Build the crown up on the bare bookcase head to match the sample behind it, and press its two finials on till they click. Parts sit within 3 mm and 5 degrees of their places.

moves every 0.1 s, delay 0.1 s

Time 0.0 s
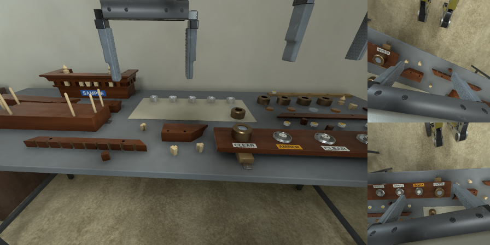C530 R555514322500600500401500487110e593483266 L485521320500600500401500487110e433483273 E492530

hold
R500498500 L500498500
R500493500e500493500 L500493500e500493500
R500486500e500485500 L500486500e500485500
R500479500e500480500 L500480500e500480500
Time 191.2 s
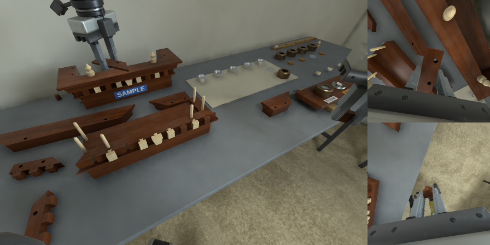C546 R577560307500600499589500455019e619514249 L441560366500600500538500593035e404512305 E512546

B500500583
B500500582
B500500581
B500500580
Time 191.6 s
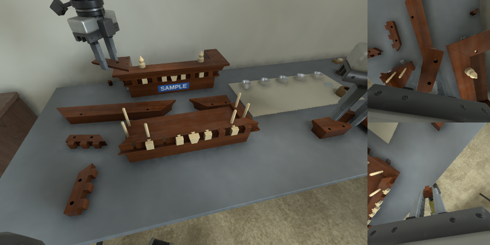C546 R577560307500600499589500455019e619514249 L441560366500600500538500593035e404512305 E512546

B500500577
B500500574
B500500572
B500500569
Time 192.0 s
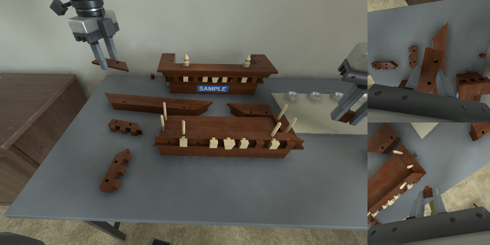C546 R577560307500600500589500455019e619514249 L441560366500600500538500593035e404512305 E512546

B500500565
B500500560
B500500556
B500500552
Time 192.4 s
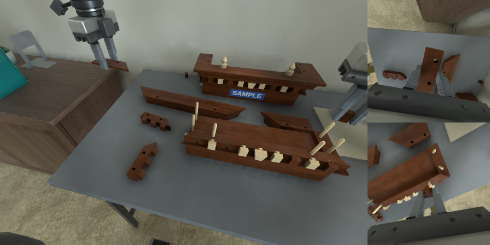C546 R577560307500600500589500455019e619514249 L441560366501600500538500593035e404512305 E512546

B500500547
R501500500 B500500541
L501499500 B500500536
R501500499 B500500531
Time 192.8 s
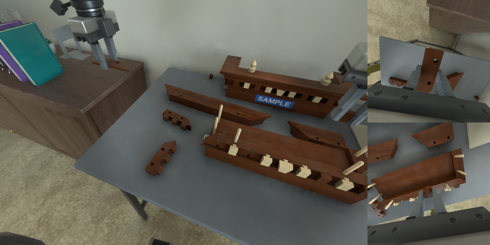C546 R577560307500600500589500455019e619514249 L441560366500600500538500593035e404512305 E512546

B500500526
B500500520
L501500501 B500500513
B500500507
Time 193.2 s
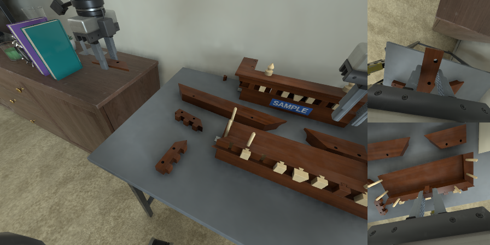C546 R577560307500600500589500455019e619514249 L441560366500600500538500593035e404512305 E512546

hold
hold
E499500
E486500
E458500
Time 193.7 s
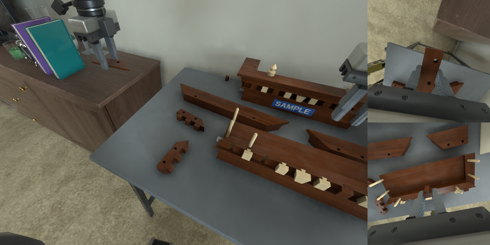C546 R577560307500600500589500455019e619514249 L441560366500600500537500593035e404512305 E512546

E425500
E400500
E391500
E402500
